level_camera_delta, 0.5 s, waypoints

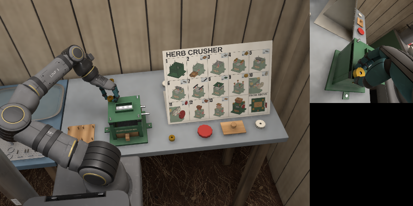R -212 817 762, 1 100 1, 93 -1 -38, 15, tips 6 25 104, 19 49 104, 4 55 105. Base. Camera 956, -4 75 66, 100 5 0

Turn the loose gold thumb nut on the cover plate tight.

R501500497499500500496t504499501i501501500m500501500 B500500500
